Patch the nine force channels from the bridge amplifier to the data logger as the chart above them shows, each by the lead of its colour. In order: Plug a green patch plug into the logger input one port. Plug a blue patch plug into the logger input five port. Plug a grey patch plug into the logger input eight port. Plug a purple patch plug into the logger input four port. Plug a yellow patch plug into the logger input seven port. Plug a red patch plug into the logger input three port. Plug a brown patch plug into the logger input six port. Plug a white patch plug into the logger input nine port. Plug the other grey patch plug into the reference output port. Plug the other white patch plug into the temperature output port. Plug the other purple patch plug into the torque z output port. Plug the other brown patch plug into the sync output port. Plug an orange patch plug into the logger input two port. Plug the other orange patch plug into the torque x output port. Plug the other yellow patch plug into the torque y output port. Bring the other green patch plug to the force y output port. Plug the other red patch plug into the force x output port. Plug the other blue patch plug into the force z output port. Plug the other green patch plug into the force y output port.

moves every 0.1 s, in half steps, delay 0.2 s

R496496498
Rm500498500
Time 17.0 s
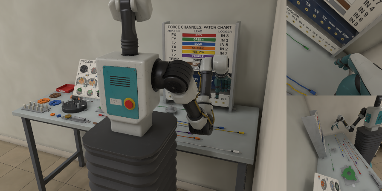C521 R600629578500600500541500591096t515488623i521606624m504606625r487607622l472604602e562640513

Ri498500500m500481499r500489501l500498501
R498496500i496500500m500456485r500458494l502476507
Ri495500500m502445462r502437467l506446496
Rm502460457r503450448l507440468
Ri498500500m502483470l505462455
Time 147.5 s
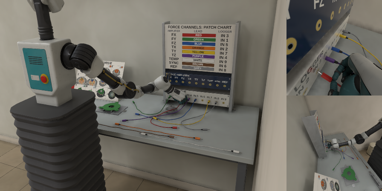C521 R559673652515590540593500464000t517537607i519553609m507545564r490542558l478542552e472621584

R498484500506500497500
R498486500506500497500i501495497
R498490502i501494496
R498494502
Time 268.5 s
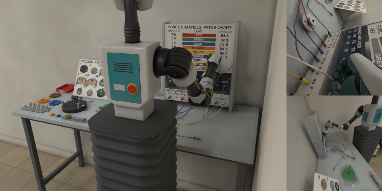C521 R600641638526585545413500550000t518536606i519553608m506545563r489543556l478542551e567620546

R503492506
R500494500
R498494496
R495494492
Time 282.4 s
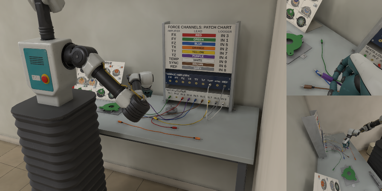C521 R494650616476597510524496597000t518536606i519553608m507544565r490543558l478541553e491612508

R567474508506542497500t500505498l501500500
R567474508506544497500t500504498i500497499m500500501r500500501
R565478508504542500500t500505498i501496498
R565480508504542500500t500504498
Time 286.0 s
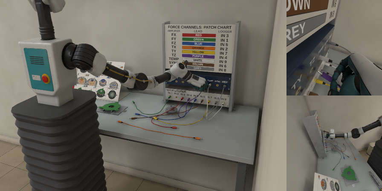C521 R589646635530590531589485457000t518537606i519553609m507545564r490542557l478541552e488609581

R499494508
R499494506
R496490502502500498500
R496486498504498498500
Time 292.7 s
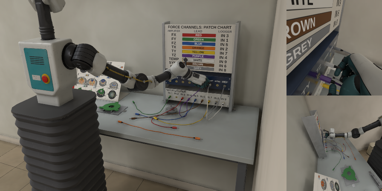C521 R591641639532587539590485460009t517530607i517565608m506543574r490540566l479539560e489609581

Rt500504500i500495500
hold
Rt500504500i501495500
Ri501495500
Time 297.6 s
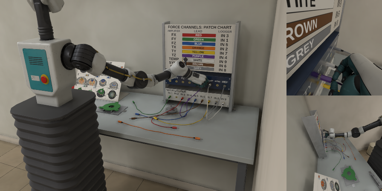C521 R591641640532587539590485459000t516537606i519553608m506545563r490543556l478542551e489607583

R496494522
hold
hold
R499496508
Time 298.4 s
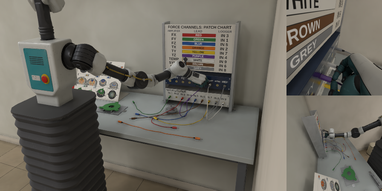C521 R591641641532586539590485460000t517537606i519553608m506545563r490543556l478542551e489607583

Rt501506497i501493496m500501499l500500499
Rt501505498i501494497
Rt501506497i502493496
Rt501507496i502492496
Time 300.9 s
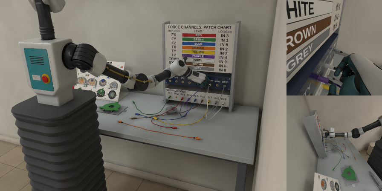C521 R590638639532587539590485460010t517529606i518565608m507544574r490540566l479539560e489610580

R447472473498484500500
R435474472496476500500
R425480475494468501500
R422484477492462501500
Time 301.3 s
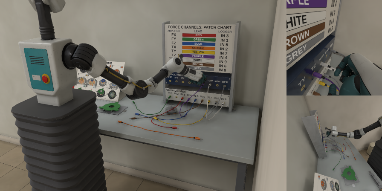C521 R582634634529587540593484466010t517529606i518565608m507544574r490540566l479539560e488617571

R422492481492458501500
R424496485494458501500
R426500487494456501500
R427502489494456501500
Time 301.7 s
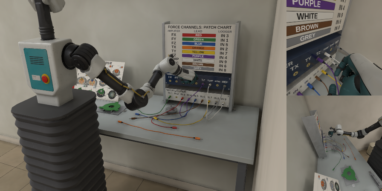C521 R566632630518589542598483494010t517529606i518565608m507544574r490540566l479539560e488624551

R431504488492456501500
R431506490492458501500
R433508492492458501500
R433510492494458501500
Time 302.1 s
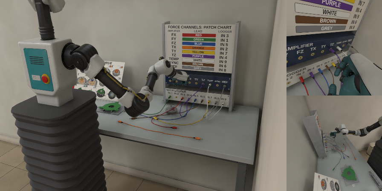C521 R553633628507591541597483520010t517529606i518565608m507544574r490540566l479539560e489624538

R433512492494456501500
R433514492494456501500
R435514494494458501500
R435516496492458501500
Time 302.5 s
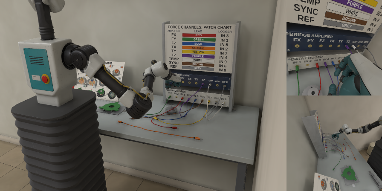C521 R540636626496593537587485547010t517529606i518565608m507544574r490540566l479539560e492619525

R433518496492458501500
R433520496494458501500
R435524496494458501500
R435526496492458501500
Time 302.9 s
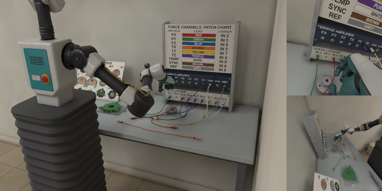C521 R527639624487594530570487570010t517529606i518565608m507544574r490540566l479539560e494613516

R433526496492458501500
R433530496494460501500
R431534496494458501500
R431536496492458501500
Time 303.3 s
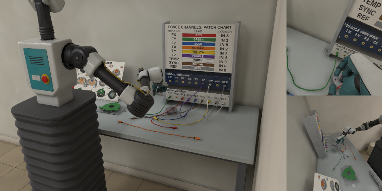C521 R512646623479596520544491589010t517529606i518565608m507544574r490540566l479539560e494612513

R429540496492458501500
R429546496492460501500
R425556497494460499500
R423566497494460499500
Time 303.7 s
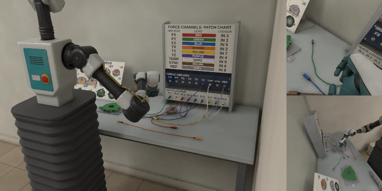C521 R499655621475596508518496598010t517529606i518565608m507544574r490540566l479539560e487621516

R431576496494468501500
R444578497496478500500
R464568497
R482552498
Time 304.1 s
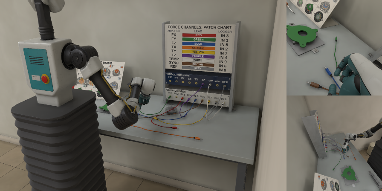C521 R486669620474597499496500600010t517529606i518565608m507544574r490540566l479539560e472634523

R494528499
R498512500
R498500502500500500500
hold
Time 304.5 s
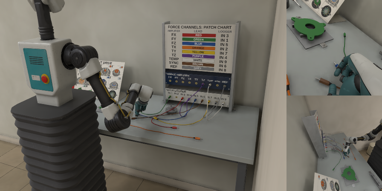C521 R483676619474597499494500600010t517529606i518565608m507544574r490540566l479539560e466637524

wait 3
R500498502
hold
R500500502
hold
R498498502
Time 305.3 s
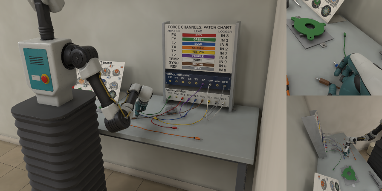C521 R484677620474597499494500600010t517529606i518565608m507544574r490540566l479539560e466637524

hold
R498502502500496500500
R496512502500492500500
R494522503500490500500
R496530502
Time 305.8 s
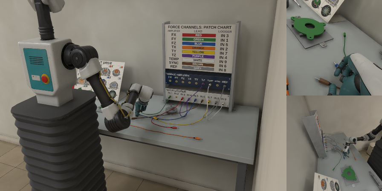C521 R484677620474597498494500600010t517529606i518565608m507544574r490540566l479539560e466637525

R498530502500496500500
R498522502
R498512502
R498504500
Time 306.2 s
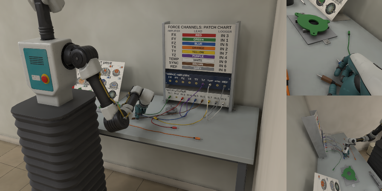C521 R483683620474596497489500599010t517529606i518565608m507544574r490540566l479539560e464639527

hold
hold
hold
hold
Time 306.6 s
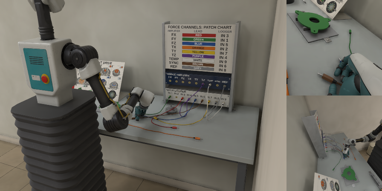C521 R483685620474597497489500599010t517530606i518565608m507544574r490540566l479539560e463639527

R498500500
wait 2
Rt500505500i500495500
hold
Ri500495500
Ri501495500
Ri501495500
Rt500497500i501495500
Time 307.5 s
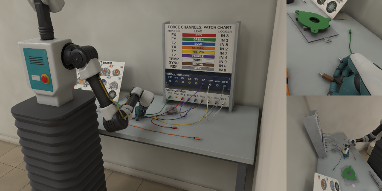C521 R483685620474597497489500599003t517534606i518559608m507544574r490540566l479539560e463639527

Ri500495500
Rt500501500i500499499
Rt500504499i500498498m500500498r500500498l500500498
Rm500500497r500500497
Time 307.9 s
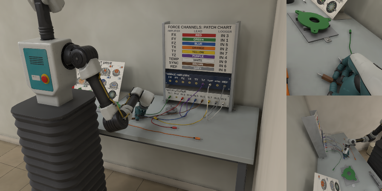C521 R483685620474597497489500599002t517532606i519554608m507544574r490540566l479539560e463639527

Rt500504499i500497499m500500497r500500497l500500497
Rt501504499m500500497r500500497
Rt501505498i501496498m500500497l500500498
Rt501506498i501495498m500500497r500501497l500501498
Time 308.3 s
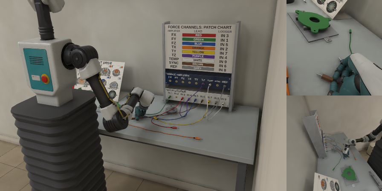C521 R483685620474597497489500599000t518535606i519554607m507544571r490540563l479540557e463639527

Rt500507497i501494497m500500497l501501498
R498498500t500504498i501496498m500500497r500501497l501501498
R498496500t500505498m500500497l500501498
R500486502t500504499m500500497r500501498l500500498
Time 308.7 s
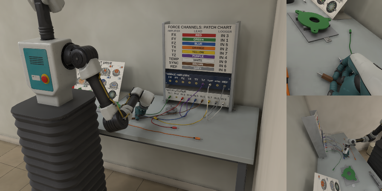C521 R483685620474597497489500599000t518535606i519553607m507544567r490541560l479541554e463639527

R502472502t500503499i500497498m500501498l500500499
R507456505m500501500
R513444509
R526426516
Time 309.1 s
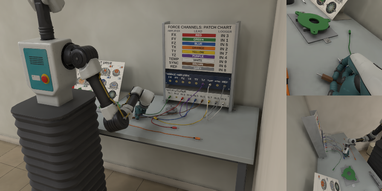C521 R483682620474597497489500599000t517535606i519553607m507544564r490542558l479541552e465638527

R540414520
R553406527
R563406532498502500500
R572410536498506500500
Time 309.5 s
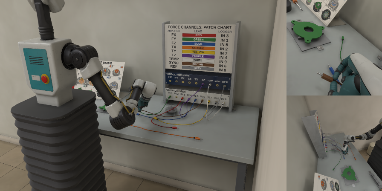C521 R488669622474597497489500599000t517535606i519553607m507545564r490542558l478541552e474634528

R578416537500510500500
R580426539502522502500
R574440536502532502500
R563452530502538502500t501503498
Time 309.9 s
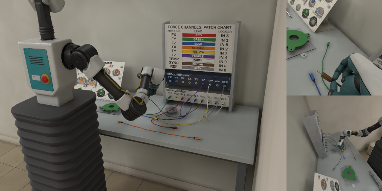C521 R502652629474597498492500600000t517536606i519553607m507545564r490542558l478541552e487626536

R548464522502540502500t501504498
R538474517502542504500i501496499r499501500
R531480513502542504500t500503499i500497499
R527484512502542502500
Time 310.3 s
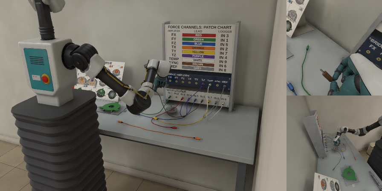C521 R515643635472596505515499599000t518536606i519553607m507545564r490542558l478541552e491622541

R523486510502542502500
R521488510502542502500
R519488508502542502500
R517488509502542502500
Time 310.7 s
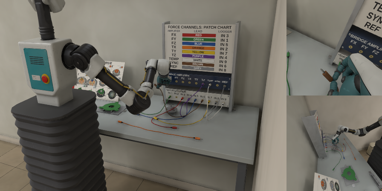C521 R522640638473595514543499590000t518536606i519553608m507545564r490542558l478541552e490623542

R515490509500540504500
R515490507500540504500
R515492507502540502500
R515492507502542502500
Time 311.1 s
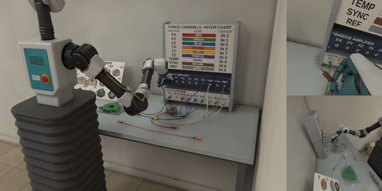C521 R526638640476594523566499575000t518536606i519553608m507545564r490542558l478541552e487626545

R513492507502542502500t501504498i501496498
R512492505500542502500i501497499
R511494505500542504500
R511492505500542504500
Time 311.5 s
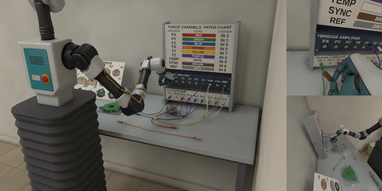C521 R529637642481593531584500554000t518536606i519553608m507545564r490542558l478541552e482629551

R511492507502540502500
R511494505502540502500
R511494505502542502500i500496498
R511494505500542504500
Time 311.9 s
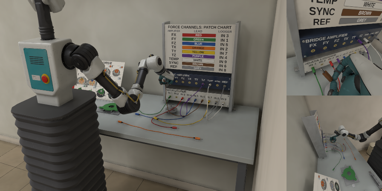C521 R533636643489592537597502525000t518536606i520553608m507545565r490542558l478541552e475631561

R511492505500542502500
R511492505500542502500
R511492505502542502500
R513492507502540504500
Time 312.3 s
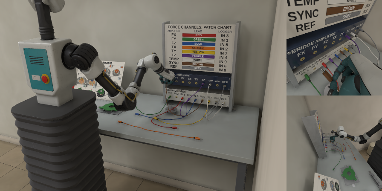C521 R535635644496592539600504500000t518536606i519552608m507545565r490542558l478541552e472631568

R513492507502540504500
R513492507500538502500t500503499
R515490507500534502500
R521486510500524502500
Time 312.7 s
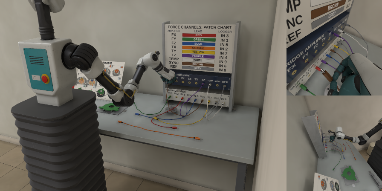C521 R539635646505591540596507472000t518536606i519552608m507545565r490542558l478541552e469628577

R523484510500512500500
R517488507500504500500
hold
hold
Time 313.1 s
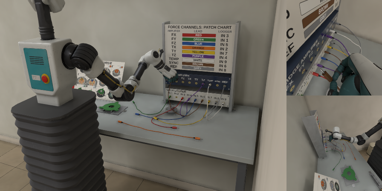C521 R543633648511591539590508457000t518536606i519552608m507545565r490542558l478541552e470624583

hold
hold
hold
R496494498
hold
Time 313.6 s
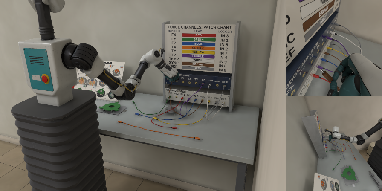C521 R544633648511591539590508456000t518536606i519552608m507545565r490542558l478541552e471623584

hold
hold
hold
B500495500
B500488500
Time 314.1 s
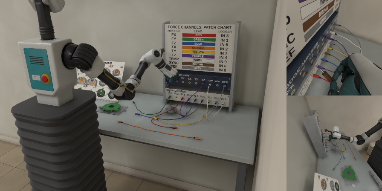C521 R544632648511591539590508456000t518536606i519552608m507545565r490542558l478541552e471623584

B500479500
B500471499
B500464499
B499458500
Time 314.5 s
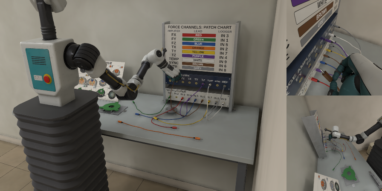C521 R549632646511591539590508456000t518536606i519552608m507545565r490542558l478541552e475623582

B499454500
B500450499
B500448499
B500447499
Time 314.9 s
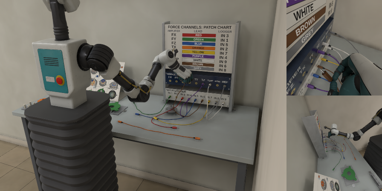C521 R566632637511591539589508456000t518536606i519552608m507545565r490542558l478541552e491623574

B500448500
B500451500
B499455499
B499460499
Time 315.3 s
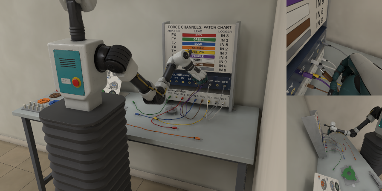C521 R587632628511591539589508456000t518536606i519552608m507545565r490542558l478541552e511623565

B500466500
B500473500
B500481499
B500490500
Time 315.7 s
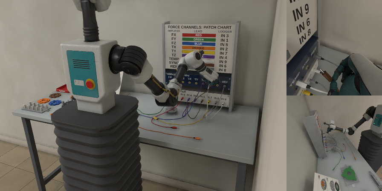C521 R601632621511591539589508456000t518536606i519552608m507545565r490542558l478541552e526623558

hold
hold
hold
hold
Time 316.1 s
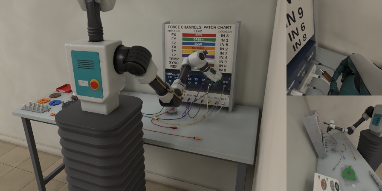C521 R605632620511591539589508456000t518536607i519552608m507545565r490542558l478541552e531623556

hold
hold
hold
hold
